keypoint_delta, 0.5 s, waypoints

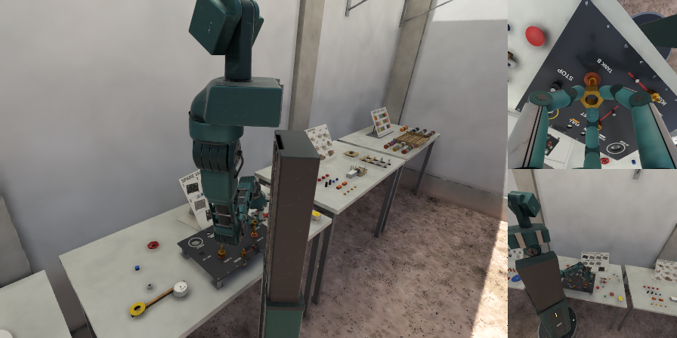R 36 757 1053, 0 100 0, -56 0 -83, 25, tips 0 -22 152, 17 10 152, -18 10 152. Base. Camera 899, 2 42 91, 100 -4 0

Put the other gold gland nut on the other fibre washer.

R498506500493501488509501511t500510496i488493494m512491494 B500500500
